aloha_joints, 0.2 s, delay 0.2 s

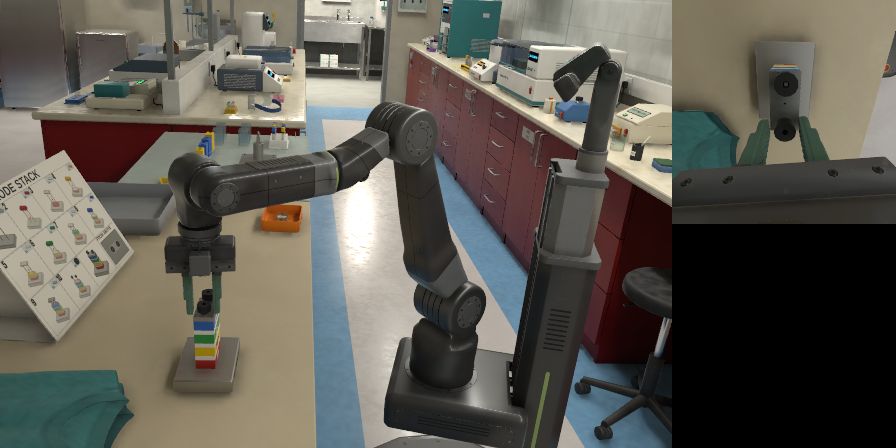R joints -49 32 59 0 90 117, 468 367 147, 0 0 -100, -93 -38 0, 33. Torso joints 252. Base. Camera 65 1204 664, 20 -91 -37, -97 -23 4
[-0.850, 0.555, 1.024, 0.004, 1.564, 2.035, 0.30, 0.252, 0.000, 0.000, 0.000]

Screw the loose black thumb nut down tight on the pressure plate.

[-0.849, 0.553, 1.024, 0.006, 1.562, 1.065, 0.30, 0.252, 0.000, 0.000, 0.000]
